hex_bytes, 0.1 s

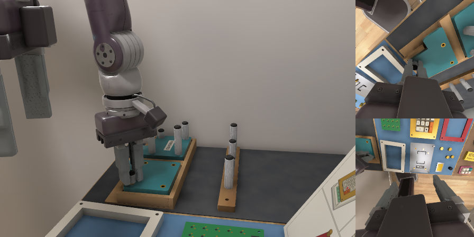R -167 116 326, 0 100 0, 5 0 -100, 94. L -96 299 543, 1 100 0, 86 -1 51, 15. Camera 1203, -1 34 94, 100 3 0

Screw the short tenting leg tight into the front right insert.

8008008008008008000007FF800800807818AA9FFF
